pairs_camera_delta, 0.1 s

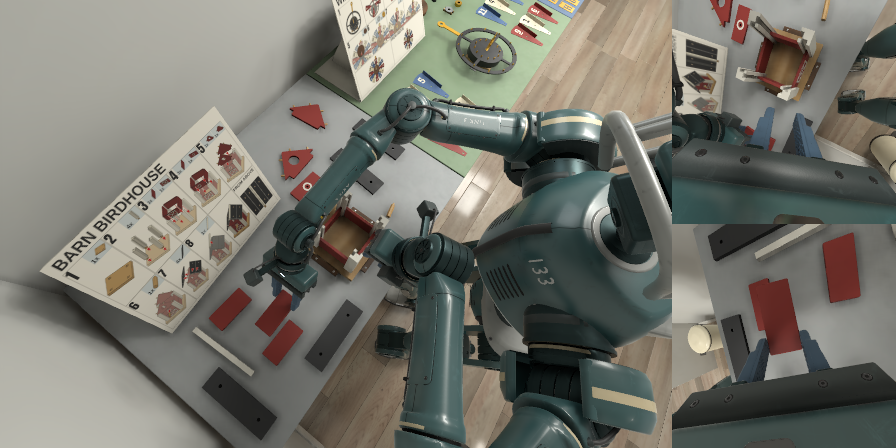R -111 164 719, -18 72 67, -79 -50 34, 44. L 79 66 629, -31 8 95, 79 58 21, 28. Base. Camera 819, 10 -37 -92

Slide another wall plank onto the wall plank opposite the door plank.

R: position x=+33 y=-29 z=-7 rotation rx=-4.0 ry=+7.6 rz=-2.9 grip=-10 | L: position x=+1 y=-23 z=-6 rotation rx=+6.2 ry=-3.4 rz=+0.4 | base forward=+0 left=+0 turn_left=+0.0
